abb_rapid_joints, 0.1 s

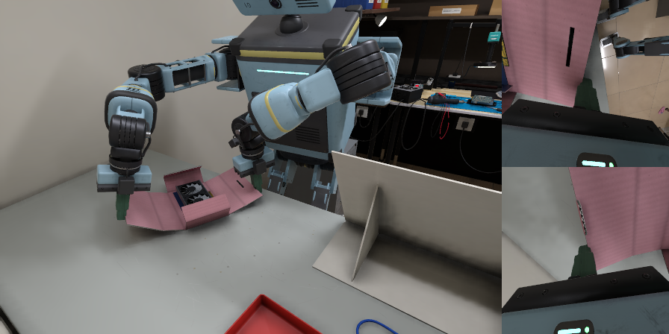R joints 111 22 -97 67 -105 79 -10, 660 -185 76, 25 -15 -96, -81 50 -29, 0. L joints 125 7 -120 112 98 -62 -24, 338 12 23, -9 5 -99, -84 53 10, 0. Torso joints 443. Base. Camera 974 383 497, -75 -46 -48, -51 86 -4
T_ROB_R: MoveAbsJ [110.5,21.7,-97.0,66.7,-105.3,78.9,-10.3], vmax, fine, tool0;
T_ROB_R: g_MoveTo 0.0;
T_ROB_L: MoveAbsJ [124.5,6.9,-119.8,112.2,97.6,-61.6,-23.5], vmax, fine, tool0;
T_ROB_L: g_MoveTo 0.0;
Set_torso [443.5];
Set_base [0.0,0.0,0.0];

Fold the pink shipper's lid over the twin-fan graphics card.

T_ROB_R: MoveAbsJ [110.0,21.6,-97.1,67.4,-104.8,79.0,-9.9], vmax, fine, tool0;
T_ROB_L: MoveAbsJ [124.8,6.2,-118.7,108.7,103.4,-64.2,-28.2], vmax, fine, tool0;
T_ROB_L: g_MoveTo 0.3;
Set_base [0.0,0.1,0.0];
